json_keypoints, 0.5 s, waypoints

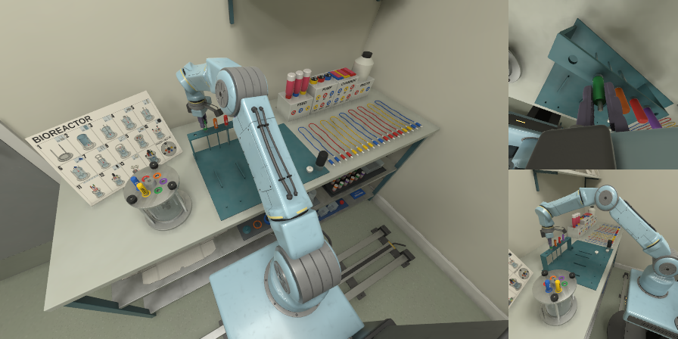R 705 42 181, 0 0 -100, 77 -64 0, 15. Base. Camera 9 151 710, 56 -28 -78, -45 -89 0
{"arm": {"points": [704.7, 41.9, 301.4, 691.7, 53.3, 181.4, 718.6, 30.8, 181.5]}, "base": [0.0, 0.0, 0.000]}

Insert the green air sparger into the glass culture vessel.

{"arm": {"points": [684.4, 58.2, 458.1, 677.6, 64.9, 338.0, 693.3, 51.7, 338.1]}, "base": [0.0, 0.1, 0.000]}
